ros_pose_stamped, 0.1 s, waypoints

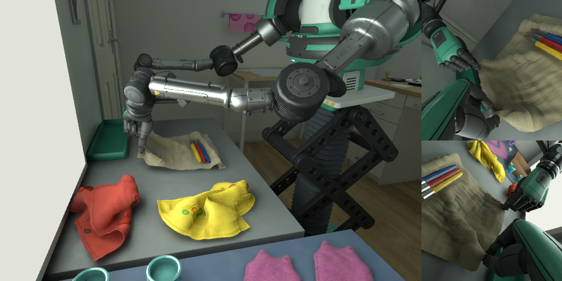R 592 -129 784, 16 0 -99, 0 100 0, 0, tips 15 40 125, 16 53 126, 6 45 62, -10 43 56, -22 42 51. L 592 33 783, 16 0 -99, 1 100 0, 0, tips 15 -40 123, 17 -55 124, 6 -44 63, -10 -43 56, -22 -42 51. Base. Camera 562 718 1089, -22 -89 -39, -97 23 2
right_pose: {position: {x: 0.5919, y: -0.1290, z: 0.7845}, orientation: {x: 0.001, y: 0.997, z: -0.002, w: 0.080}}
right_gripper: {position: 0.0000}
right_thumb: {thumb_x: 0.0154, thumb_y: 0.0397, thumb_z: 0.1248}
right_index: {index_x: 0.0165, index_y: 0.0528, index_z: 0.1260}
right_middle: {middle_x: 0.0063, middle_y: 0.0450, middle_z: 0.0625}
right_ring: {ring_x: -0.0101, ring_y: 0.0426, ring_z: 0.0559}
right_little: {little_x: -0.0220, little_y: 0.0419, little_z: 0.0510}
left_pose: {position: {x: 0.5923, y: 0.0334, z: 0.7833}, orientation: {x: 0.007, y: 0.997, z: 0.001, w: 0.079}}
left_gripper: {position: 0.0000}
left_thumb: {thumb_x: 0.0155, thumb_y: -0.0403, thumb_z: 0.1231}
left_index: {index_x: 0.0165, index_y: -0.0552, index_z: 0.1244}
left_middle: {middle_x: 0.0065, middle_y: -0.0445, middle_z: 0.0632}
left_ring: {ring_x: -0.0101, ring_y: -0.0427, ring_z: 0.0559}
left_little: {little_x: -0.0217, little_y: -0.0419, little_z: 0.0512}
base: {forward: 0.0000, left: 0.0000, turn_left: 0.000}

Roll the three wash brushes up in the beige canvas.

right_pose: {position: {x: 0.6010, y: -0.1292, z: 0.7641}, orientation: {x: 0.002, y: 0.997, z: -0.002, w: 0.081}}
right_thumb: {thumb_x: 0.0162, thumb_y: 0.0567, thumb_z: 0.1183}
right_index: {index_x: 0.0195, index_y: 0.0354, index_z: 0.1192}
right_middle: {middle_x: 0.0063, middle_y: 0.0448, middle_z: 0.0631}
right_ring: {ring_x: -0.0097, ring_y: 0.0413, ring_z: 0.0573}
right_little: {little_x: -0.0216, little_y: 0.0419, little_z: 0.0510}
left_pose: {position: {x: 0.6006, y: 0.0330, z: 0.7625}, orientation: {x: 0.007, y: 0.997, z: 0.001, w: 0.081}}
left_thumb: {thumb_x: 0.0168, thumb_y: -0.0499, thumb_z: 0.1198}
left_index: {index_x: 0.0183, index_y: -0.0442, index_z: 0.1203}
left_middle: {middle_x: 0.0064, middle_y: -0.0441, middle_z: 0.0639}
left_ring: {ring_x: -0.0102, ring_y: -0.0429, ring_z: 0.0556}
left_little: {little_x: -0.0213, little_y: -0.0419, little_z: 0.0512}
base: {forward: 0.0001, left: -0.0002, turn_left: 0.000}
